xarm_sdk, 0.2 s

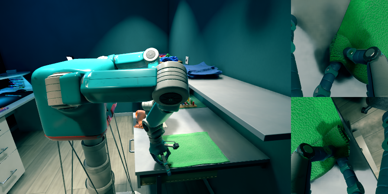R 359 -153 765, 19 0 -98, -94 -28 -19, 3, tips 0 -15 121, 78 0 121, 0 1 124, -82 0 119. L 364 58 766, 20 -1 -98, 94 -29 19, 5, tips 0 16 122, 77 0 121, 0 -2 123, -77 0 121. Base. Camera 273 -728 1298, 3 94 -33, 100 -5 -3
right.set_servo_cartesian([358.8, -152.8, 764.7, -169.2, -2.9, -74.0])
right.set_gripper_position(22)
right.move_thumb(0.0, -15.3, 121.1)
right.move_index(77.6, 0.0, 121.3)
right.move_middle(0.0, 1.3, 124.0)
right.move_ring(-82.0, 0.0, 118.9)
left.set_servo_cartesian([364.2, 58.3, 766.3, 169.0, -2.8, 73.7])
left.set_gripper_position(33)
left.move_thumb(0.0, 16.1, 122.5)
left.move_index(76.9, 0.0, 121.1)
left.move_middle(0.0, -2.2, 123.1)
left.move_ring(-76.7, 0.0, 121.0)
base.move(0.0, 0.0, 0.0)

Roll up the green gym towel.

right.set_servo_cartesian([357.2, -152.7, 763.4, -169.5, -2.9, -74.0])
right.set_gripper_position(0)
right.move_thumb(0.0, 9.7, 104.1)
right.move_index(75.8, 0.0, 121.6)
right.move_middle(0.0, -36.0, 84.2)
right.move_ring(-78.4, 0.0, 120.7)
left.set_servo_cartesian([363.1, 59.8, 764.9, 169.5, -2.8, 73.7])
left.set_gripper_position(4)
left.move_thumb(0.0, -12.3, 102.1)
left.move_index(75.5, 0.0, 121.5)
left.move_middle(0.0, 32.9, 84.4)
left.move_ring(-75.6, 0.0, 121.5)
base.move(0.2, 0.0, 0.0)
